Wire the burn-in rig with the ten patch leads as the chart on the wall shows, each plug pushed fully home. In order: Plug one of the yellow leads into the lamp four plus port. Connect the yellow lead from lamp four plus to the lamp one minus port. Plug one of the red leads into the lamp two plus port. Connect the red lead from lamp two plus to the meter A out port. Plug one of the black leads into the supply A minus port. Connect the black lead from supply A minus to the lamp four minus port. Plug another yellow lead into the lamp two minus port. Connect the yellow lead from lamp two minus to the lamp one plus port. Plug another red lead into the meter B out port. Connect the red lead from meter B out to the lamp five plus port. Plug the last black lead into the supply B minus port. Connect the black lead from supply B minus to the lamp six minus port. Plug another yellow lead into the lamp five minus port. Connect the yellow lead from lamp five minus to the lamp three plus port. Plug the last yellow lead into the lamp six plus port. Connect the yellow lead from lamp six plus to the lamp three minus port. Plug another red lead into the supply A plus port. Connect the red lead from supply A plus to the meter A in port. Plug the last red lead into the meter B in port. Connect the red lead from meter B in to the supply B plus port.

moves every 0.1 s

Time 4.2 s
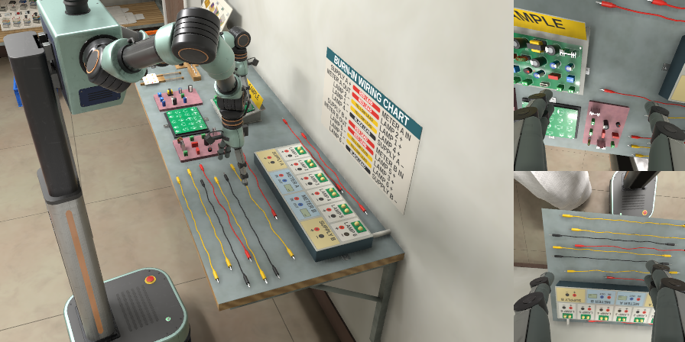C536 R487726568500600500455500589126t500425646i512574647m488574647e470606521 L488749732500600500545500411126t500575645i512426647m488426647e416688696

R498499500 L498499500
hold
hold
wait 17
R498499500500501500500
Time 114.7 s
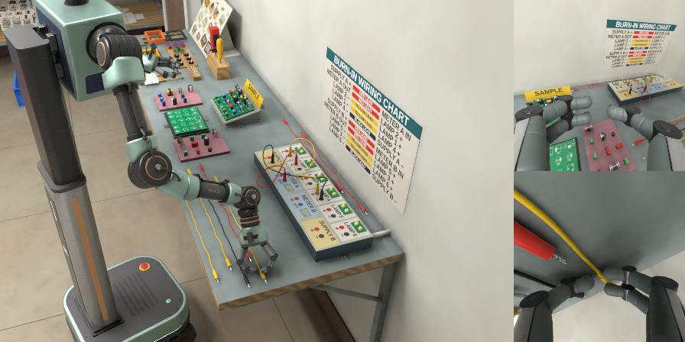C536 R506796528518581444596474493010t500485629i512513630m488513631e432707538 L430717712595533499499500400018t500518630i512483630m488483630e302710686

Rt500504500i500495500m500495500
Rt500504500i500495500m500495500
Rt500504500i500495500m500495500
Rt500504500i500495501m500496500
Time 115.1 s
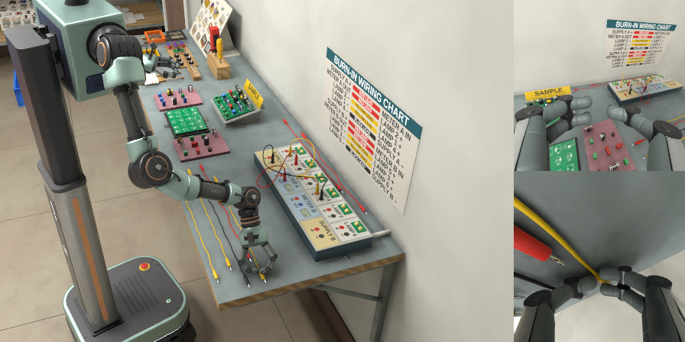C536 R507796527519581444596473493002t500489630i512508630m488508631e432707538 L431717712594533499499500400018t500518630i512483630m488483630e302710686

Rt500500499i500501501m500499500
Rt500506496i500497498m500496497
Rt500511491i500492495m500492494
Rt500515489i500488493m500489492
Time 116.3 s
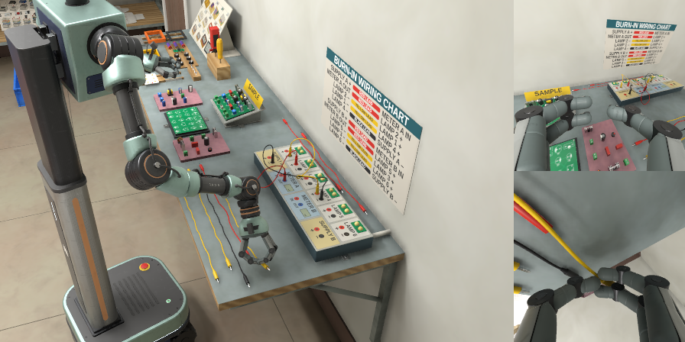C536 R507786527520581445596472493000t500493629i512506630m488500628e432701531 L431717712594533499499500400018t500518630i512483630m488483630e302710686

hold
hold
hold
R500487505
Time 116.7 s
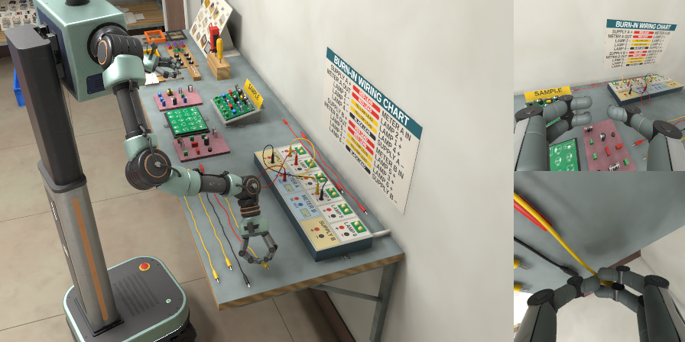C536 R507786527519581444596472493000t500493629i512506630m488500628e432701530 L431717712594533499499500400018t500518630i512483630m488483630e302710686

R503474512
R507467525501501499500
R510468537504502498500t500507496i500492497m500497499
R514471547509505494500t500509495i500491496m500496498
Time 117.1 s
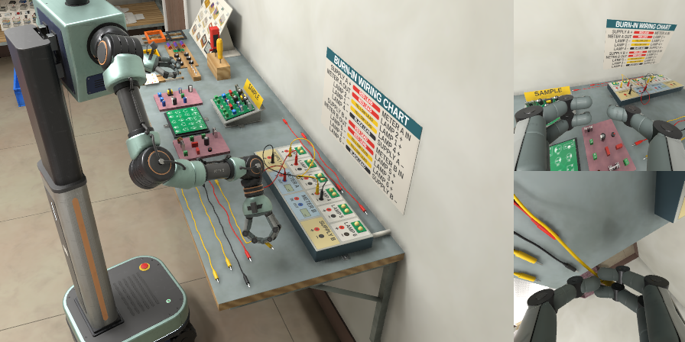C536 R511773539521583447595470490000t500493629i512506631m488500629e435698529 L431717712594533499499500400018t500518630i512483630m488483630e302710686

R516474552514507490500t500507496i500493497m500497499
R516478554517508489500i500492496
R515481553519508488500t500508495m500496498
R515484555520508488500t500507495m500497498
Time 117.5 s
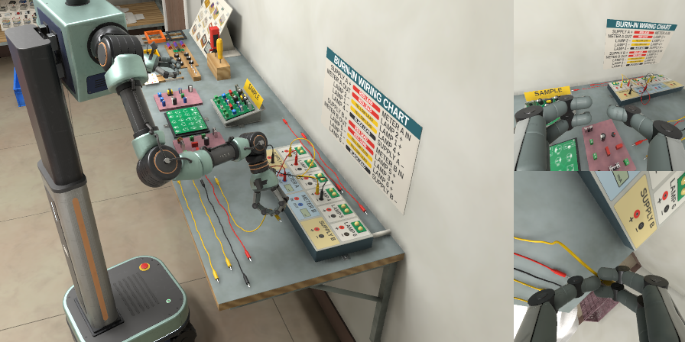C536 R518764562530589466587460471000t500493629i512506631m488500629e439700532 L431717712594533499499500400018t500518630i512483630m488483630e302710686

R515485557522507487500
R515486556523506488500
R515487554523504488500t500508495m500497498
R516488555524503489500t500507495
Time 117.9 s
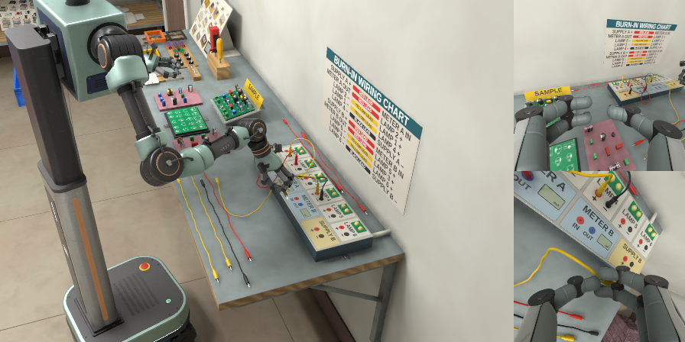C536 R526759586544589492576458451000t500493629i512506631m488500629e440704538 L431717712594533499499500400018t500518630i512483630m488483630e302710686

R515490556526502490500t500509494i500491495m500496497
R515491555528501492500t500510493i500489494m500495496
R515491555529500494500t500512492m500494496
R516492556532499497500t500513490i500487492m500492495
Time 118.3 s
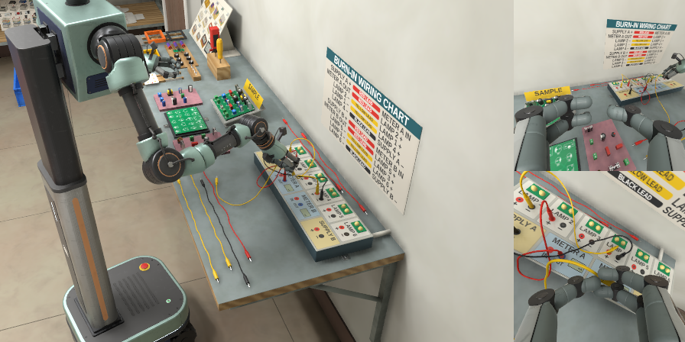C536 R533755611553581526572474435000t500493629i512506631m488500629e439709545 L431717712594533499499500400018t500518630i512483630m488483630e302710686

R516494554533498501500t500514489i500486491m500491494
R515495551534498505500t500515489i500485491
R514497547534498508500
R512500541533498512500
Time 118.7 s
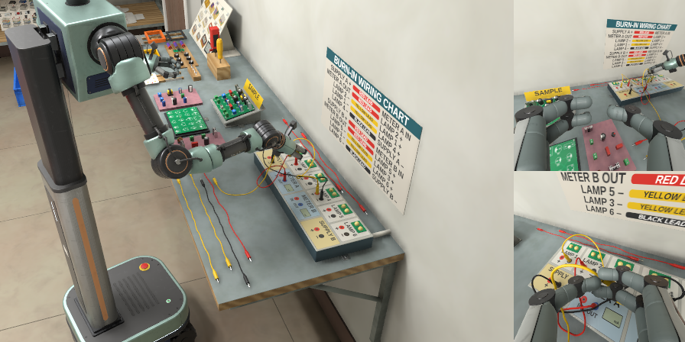C536 R539754631547566559574507433000t500494629i512506631m488498628e443712555 L431717712594533499499500400018t500518630i512483630m488483630e302710686

R511503536532499515500
R509508529531501517500
R507514525529502518500
R504522518521502514500t500514490i500486492m500493495
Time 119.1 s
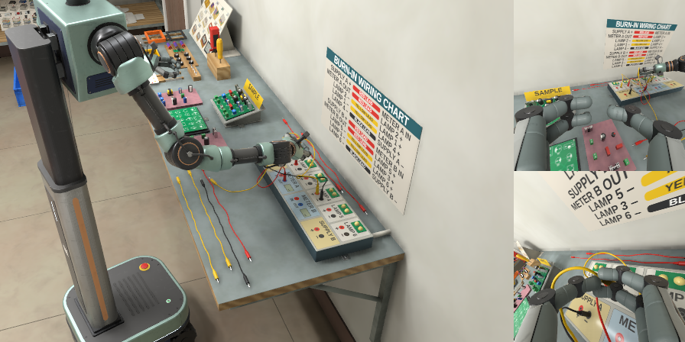C536 R543757644535543583566551445000t500494629i512506631m488498628e451712567 L431717712594533499499500400018t500518630i512483630m488483630e302710686

R502529513513502509500t500511492i500488494m500495497
R500531507506501504500t500507495i500491496m500498499
R499524502t500508494m500497498
R499513500t500508495m500497498
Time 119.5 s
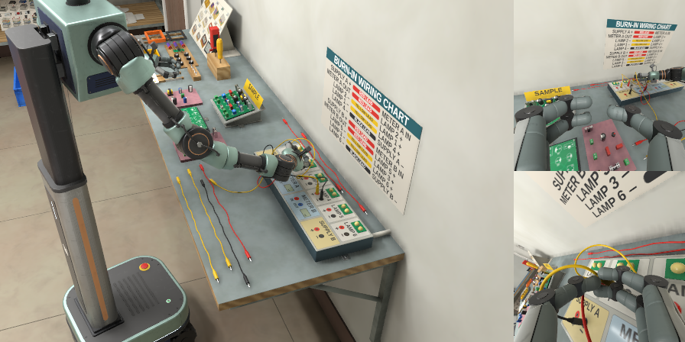C536 R544769648533535587560563451000t500493630i512506631m488499629e457710578 L431717712594533499499500400018t500518630i512483630m488483630e302710686

R499504499m500497498
hold
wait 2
R499499500
R499500500500500499500
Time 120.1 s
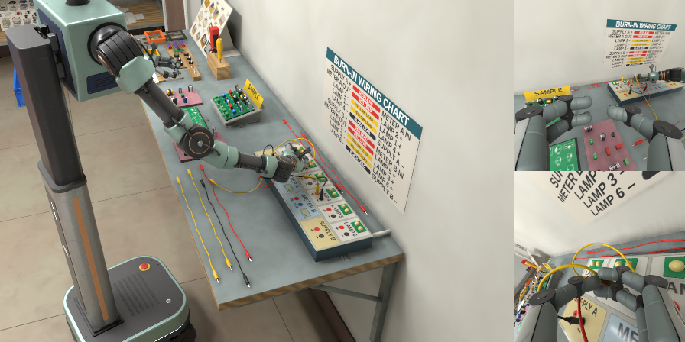C536 R544770648533536587560563451000t500493630i512506631m488499629e458709579 L431717712594533499499500400018t500518630i512483630m488483630e302710686

R498503501500499497500
R498505501500498496500
R499506500
R499506500
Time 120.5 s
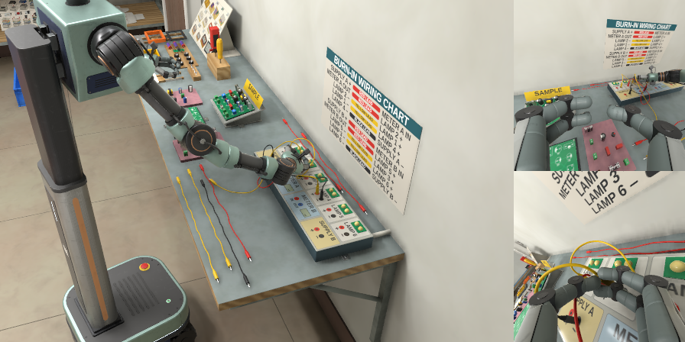C536 R544772648533534588564561452000t500493630i512506631m488499629e460708582 L431717712594533499499500400018t500518630i512483630m488483630e302710686

R499505500
R498506500
R499506500
R499504500
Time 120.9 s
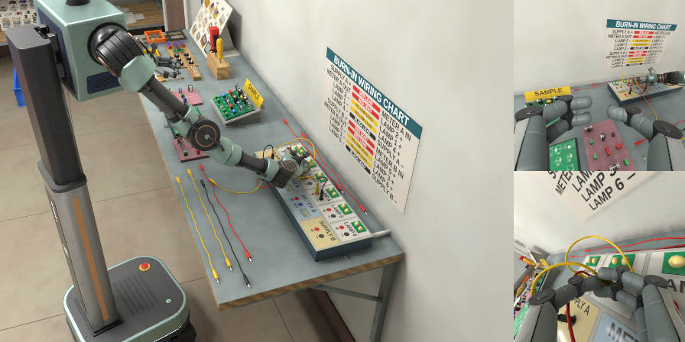C536 R544775649533534588564561452000t500493630i512506631m488499629e463706585 L431717712594533499499500400018t500518630i512483630m488483630e302710686

R499503499t500509494m500496497
Rt500510493i500489494m500495497
Rt500512491i500488493m500494495
Rt500513490i500487492m500493495
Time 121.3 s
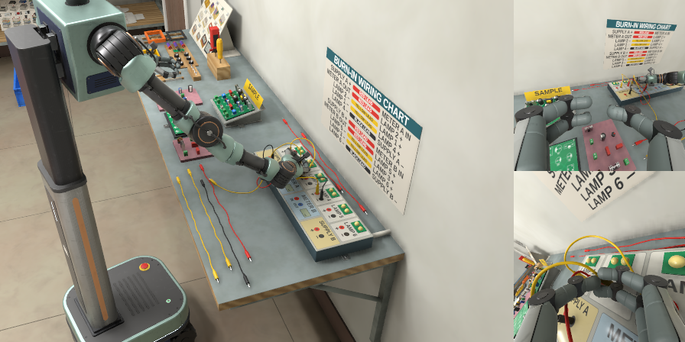C536 R544775649533534588564560453000t500493630i512506631m488499629e464704586 L431717712594533499499500400018t500518630i512483630m488483630e302710686

R498502499496500502500t500515488i500485491m500491493
R498503499490500504500t500516487i500484490
R497503497485500505500
R499502497483500506500t500516488
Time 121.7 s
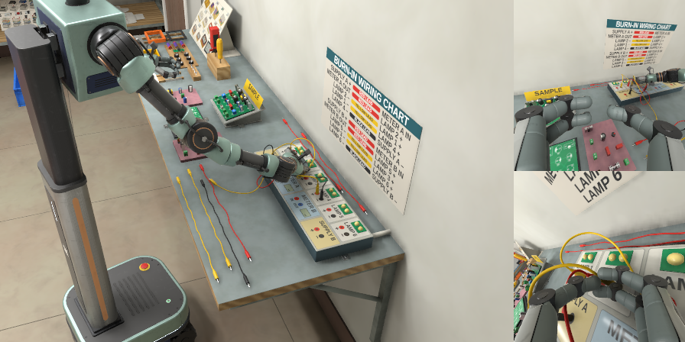C536 R543776649531546583562557446000t500493630i512506631m488498629e459708583 L431717712594533499499500400018t500518630i512483630m488483630e302710686

R500502496484501505500
R500505496491501503500t500515488i500485491m500492494
R500509496t500516488m500491494
R500512495i500485491
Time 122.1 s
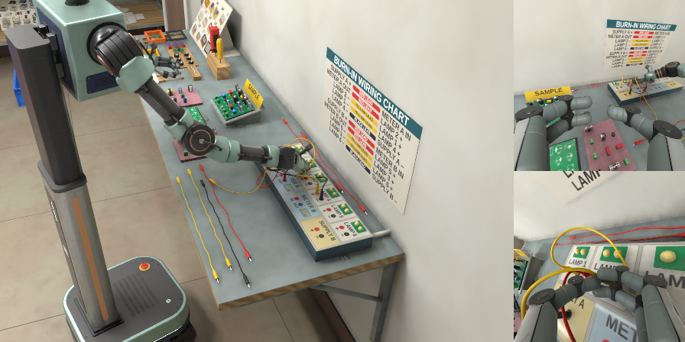C536 R544777648529558576559552438000t500493630i512505631m488498629e459709582 L431717712594533499499500400018t500518630i512483630m488483630e302710686

R499514495
R499516495498500501500
R499516495
R500512496
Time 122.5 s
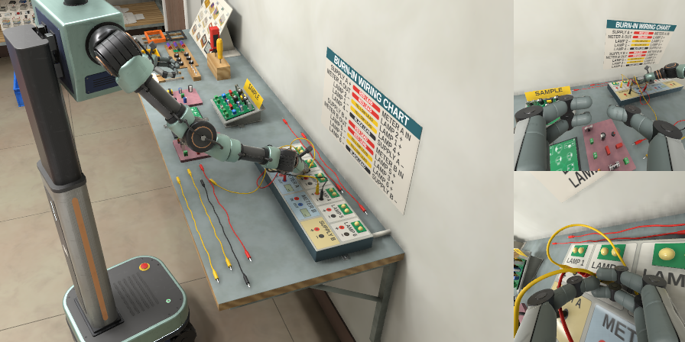C536 R544778648529558576559552438000t500492630i512504630m488497629e461707584 L430717712595533499499500400018t500518630i512483630m488483630e302710686

hold
hold
R499505498499500500500
R499499500500500500500t500517488m500493494
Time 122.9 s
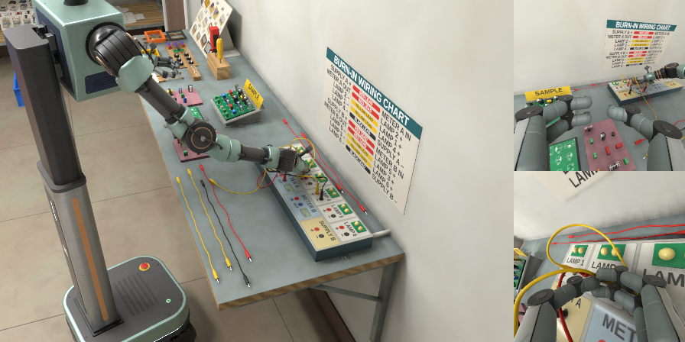C536 R544778648529558576559552438000t500492630i512504630m488497629e460708584 L430717712595533499499500400018t500518630i512483630m488483630e302710686

R499498500t500511492i500492495m500499497
Rt500499497i500503498m500511500
R499498499t500490501i500511500m500514501
Rt500488501i500512500m500517502
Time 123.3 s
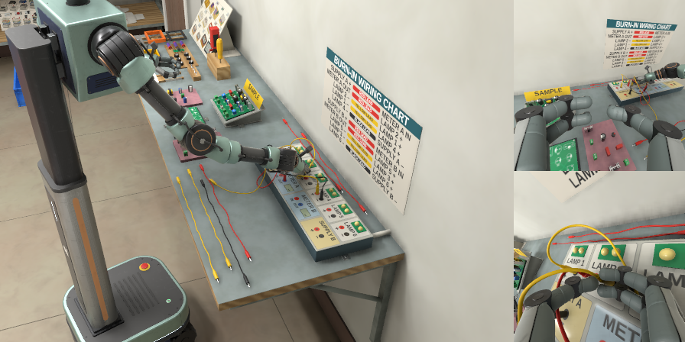C536 R544778648529558576559552438004t500488629i512510630m488507629e459709582 L431717712594533499499500400018t500518630i512483630m488483630e302710686

Rt500489502i500511501m500513502
Rt500496500i500505501
hold
Rt500501499
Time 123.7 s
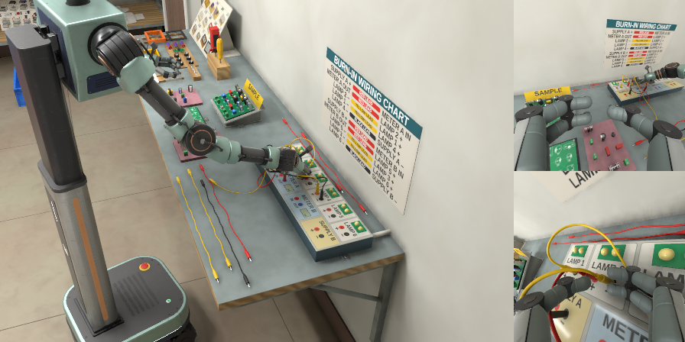C536 R544778648529558576559552438019t500481630i512518631m488517630e459709582 L431717712594533499499500400018t500518630i512483630m488483630e302710686

Rt500501500i500499500
R499499499
R499499498
R498499497
R498497496
R497494494
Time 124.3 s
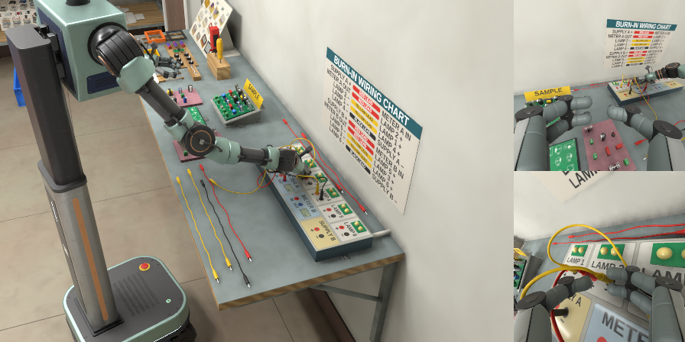C536 R544778647529558576559552438018t500482630i512517631m488517630e458709581 L431717712594533499499500400018t500518630i512483630m488483630e302710686

R494485488
R489475480
R483467472499500500500
R477463469498499500500
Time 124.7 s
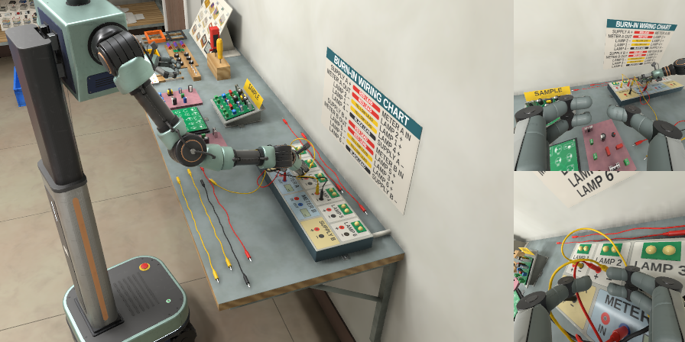C536 R540769640529559576558552437018t500482630i512517631m488517630e451712568 L431717712594533499498500400018t500518630i512483630m488483630e302710686

R471464468492497500500
R466467467484494499500
R461473466476492499500
R456480464471492498500
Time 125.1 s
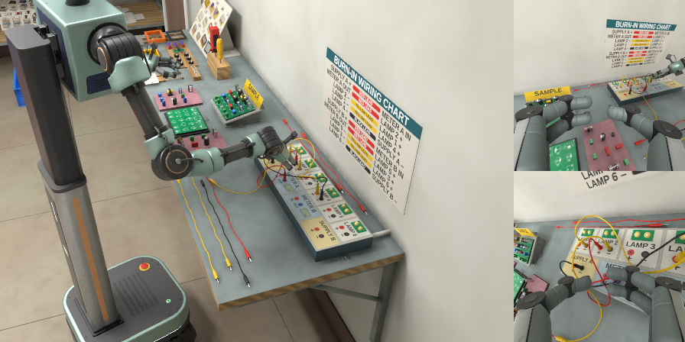C536 R526756626525573563563537432018t500482630i512517631m488517630e444707546 L431717712594533499499500400018t500518630i512483630m488483630e302710686

R452487463469494498500
R449494462468496498500
R448500462470498499500
R449506463473501500500
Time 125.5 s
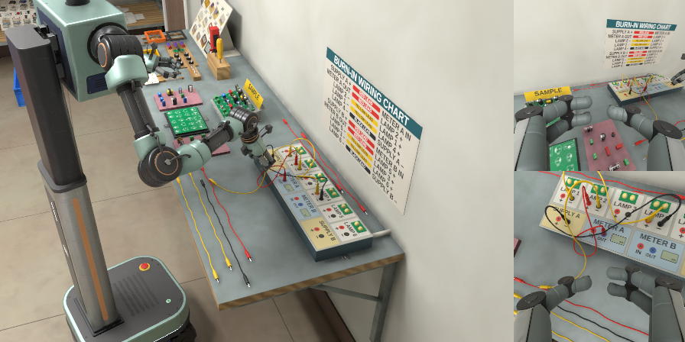C536 R508753612524591532568508427018t500482630i512517631m488517630e438702534 L431717712594533499499500400018t500518630i512483630m488483630e302710686

R449512463475504501500
R448516463477506502500
R449520464480508504500
R450522465483510505500
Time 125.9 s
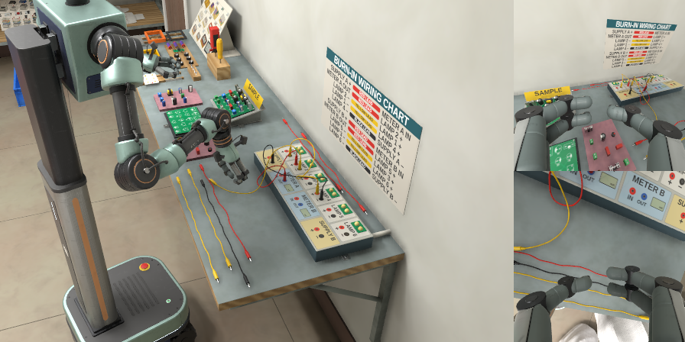C536 R484760594522597496563482424018t500482630i512517631m488517630e421707535 L431717712594533499499500400018t500518630i512483630m488483630e302710686

R452525466485511506500
R453527466486512508500
R454528468487513509500
R457528470489513509500
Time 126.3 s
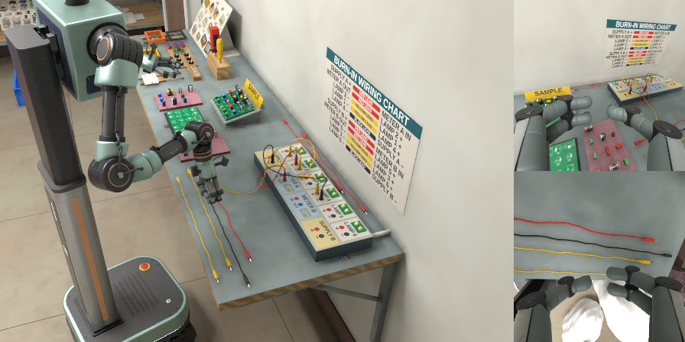C536 R464771580510596474552473419018t500482630i512517631m488517630e403710539 L431717712594533499499500400018t500518630i512483630m488483630e302710686

R462526473491512509500
R468523477493509508500
R479516484496506506500
R490507493
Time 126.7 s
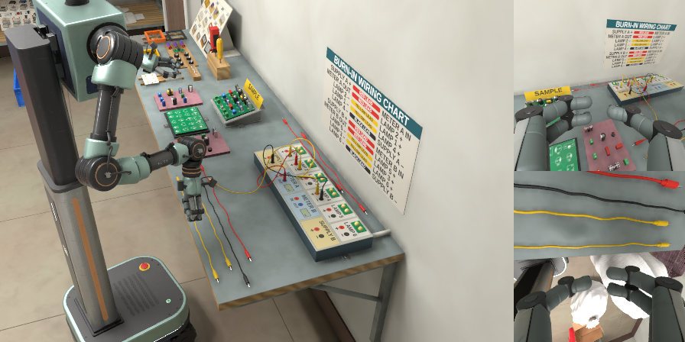C536 R451780570495593464543470415018t500482630i512517631m488517630e396709539 L431717712594533499499500400018t500518630i512483630m488483630e302710686

hold
hold
hold
hold
B501501501
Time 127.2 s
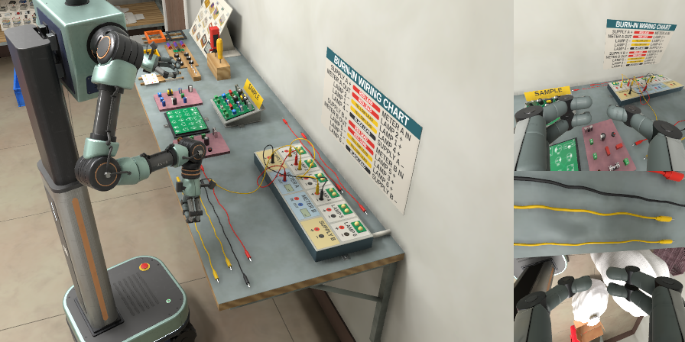C536 R450780570494593464543470415018t500482630i512517631m488517630e396708539 L431717712594533499499500400018t500518630i512483630m488483630e302710686

B508504510
B521509527
R501499502499500500500 B534515545
B544520557
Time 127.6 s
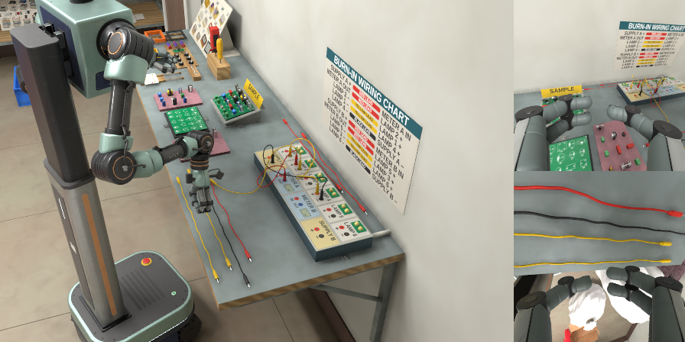C536 R459780586498593464551470419018t500482630i512517631m488517630e407708549 L427716725594533508508500400018t500518630i512483630m488483630e302711688

B547522561
B546522559
B538518550
B525511533
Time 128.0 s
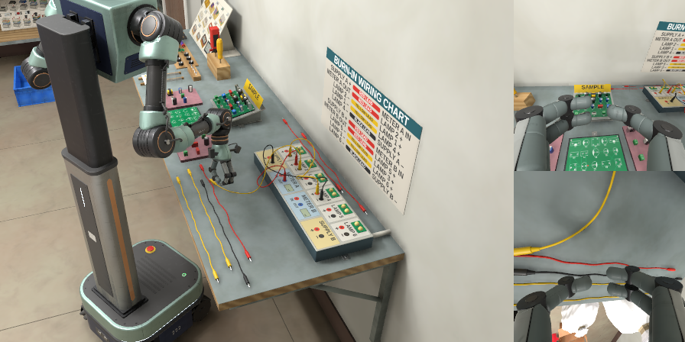C536 R474780621503593463563469429018t500482630i512517631m488517630e428709574 L421718754592533522523499403018t500518630i512483630m488483630e302710695

hold
hold
hold
hold
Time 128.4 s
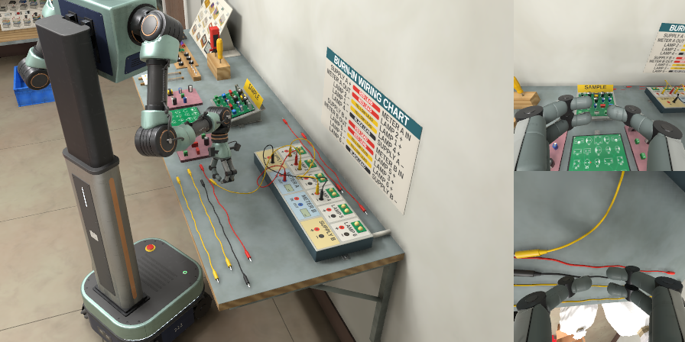C536 R474780621504593464564470429018t500482630i512517631m488517630e430708578 L419716753592533523524500403018t500518630i512483630m488483630e301710696

hold
hold
hold
hold
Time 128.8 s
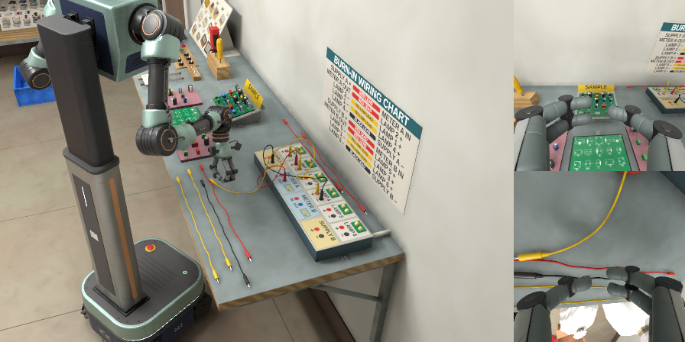C536 R474780622504593463564469429018t500482630i512517631m488517630e430709578 L419717755592533523524500403018t500518630i512483630m488483630e301710696

R499500498
hold
hold
R500493501
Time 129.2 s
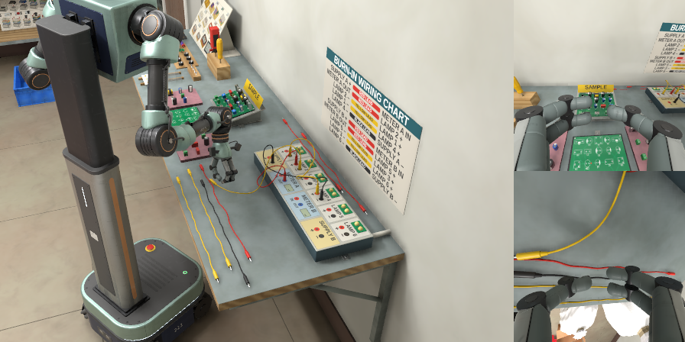C536 R474780622504593463563470429018t500482630i512517631m488517630e430709578 L419717754592533523524500403018t500518630i512483630m488483630e301710696

R500483501
R500486499
R501497498
R501508498
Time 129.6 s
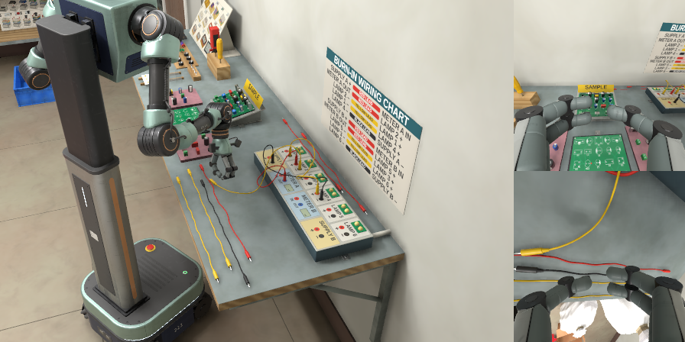C536 R475777621504593463564469429018t500482630i512517631m488517630e432707576 L419717754592533523524500403018t500518630i512483630m488483630e301710696

R501512500
R501510500
hold
hold
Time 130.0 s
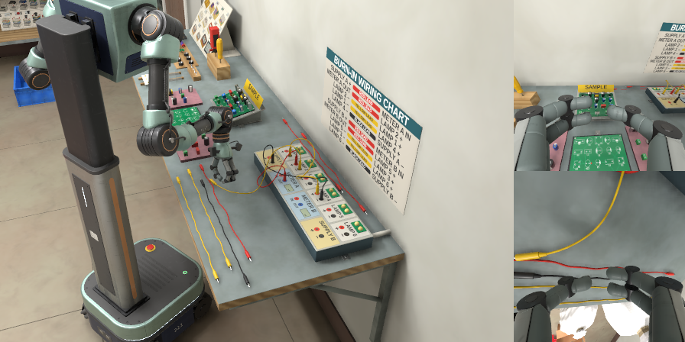C536 R475780621504593463564469429018t500482630i512517631m488517630e431708578 L419717754592533523524500403018t500518630i512483630m488483630e301710696

R500501500
R500508500
R499515500
R499518500
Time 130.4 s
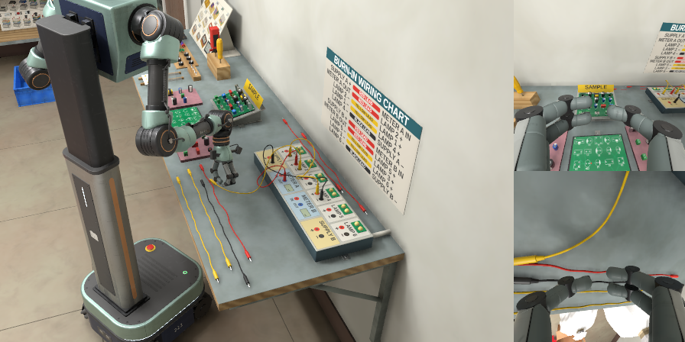C536 R475785621504593463563469429018t500482630i512517631m488517630e430709579 L419717754592533523524500403018t500518630i512483630m488483630e301710696

R500519500
R500520500
R500519500
R500516500
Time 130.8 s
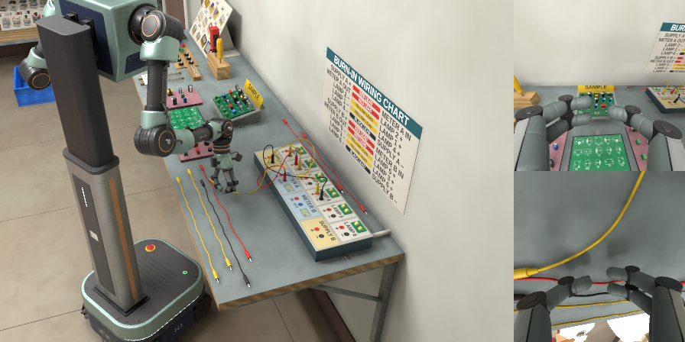C536 R475793621504593463564469429018t500482630i512517631m488517630e428711583 L419717754592533523524500403018t500518630i512483630m488483630e301710696

R499513500
R500508500
R501505501
R507502505
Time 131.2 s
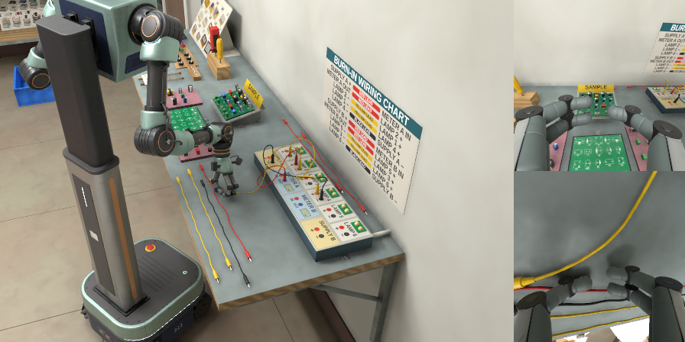C536 R475796622504593463564470429017t500483629i512517631m488517630e427712585 L419717754592533523524500403018t500518630i512483630m488483630e301710696

R514501510
R518501513
R519501514
R518501514
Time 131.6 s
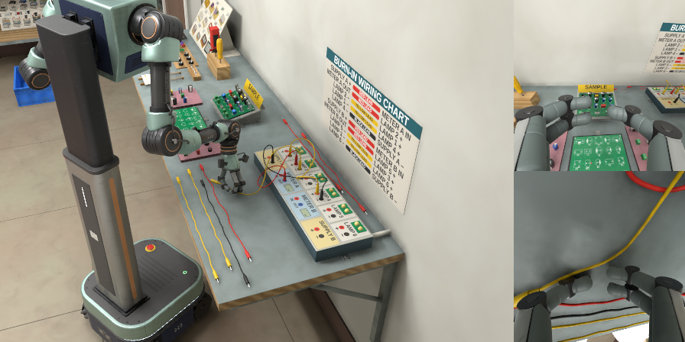C536 R482796627504593464564470429017t500483629i512517631m488517630e432715589 L419717754592533523524500403018t500518630i512483630m488483630e301710696

R518499514500501500500
R511494508t500498501
R503486502
R499476499
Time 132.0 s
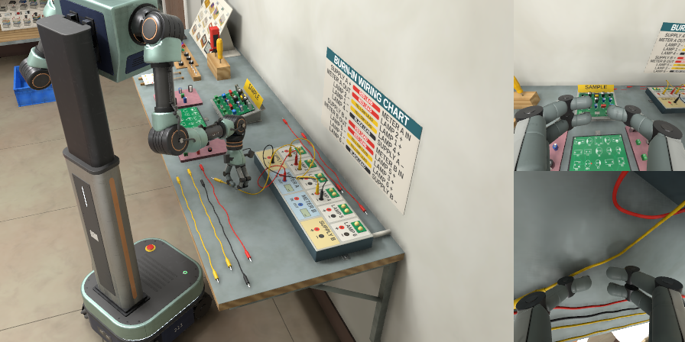C536 R485793630503593464563470429018t500481630i512517631m488517630e436716591 L420717754592533523524500403018t500518630i512483630m488483630e301710696

R500472500t500501500
R501480500
R500492500
hold
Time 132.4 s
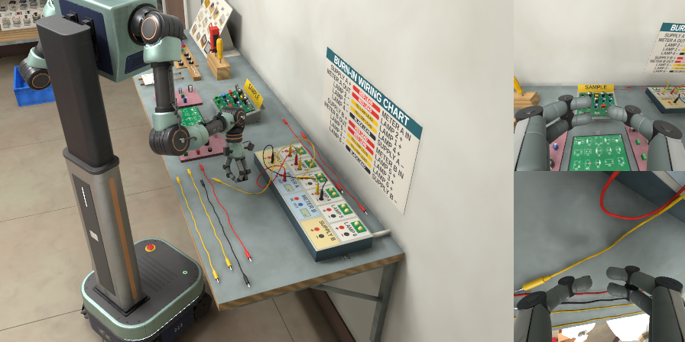C536 R486786630503593464563470429017t500482630i512517631m488517630e438715589 L419717754592533523524500403018t500518630i512483630m488483630e301710696

hold
hold
hold
hold
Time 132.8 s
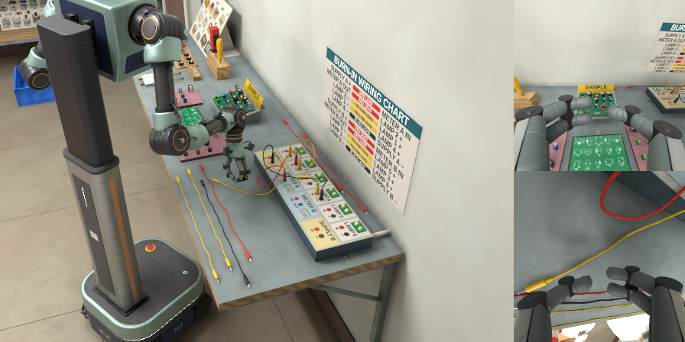C536 R486786630503593464563470429017t500482630i512517631m488517630e438715589 L419717754592533523524500403018t500518630i512483630m488483630e301710696

hold
hold
hold
hold
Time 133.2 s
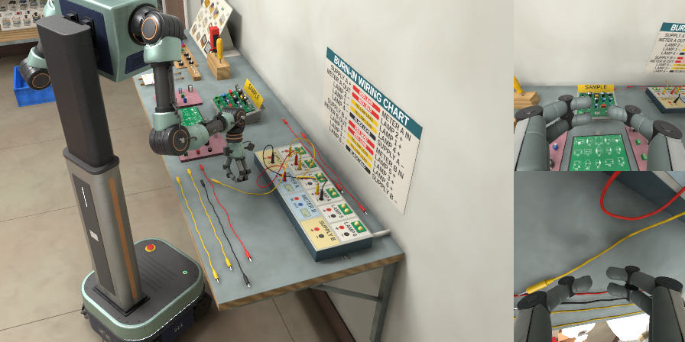C536 R486786630503593464563470429017t500482630i512517631m488517630e438715589 L419717754592533523524500403018t500518630i512483630m488483630e301710696

hold
hold
hold
hold
